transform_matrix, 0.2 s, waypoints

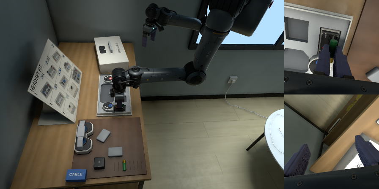R 463 11 200, 0 0 -100, 0 100 0, 94. L 347 471 65, 0 0 -100, -65 76 0, 13. Base. Camera -76 994 882, 33 -60 -73, -83 -55 8
right matrix: -1.000 0.000 0.000 0.463 0.000 1.000 0.000 0.011 0.000 0.000 -1.000 0.200; gripper: 0.094
left matrix: -0.764 -0.645 -0.002 0.347 -0.645 0.764 -0.002 0.471 0.003 0.000 -1.000 0.065; gripper: 0.013
base: 0.000 0.000 0.000

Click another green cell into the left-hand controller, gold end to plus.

left matrix: -0.765 -0.644 -0.002 0.347 -0.644 0.765 -0.002 0.472 0.003 0.000 -1.000 0.053; gripper: 0.000
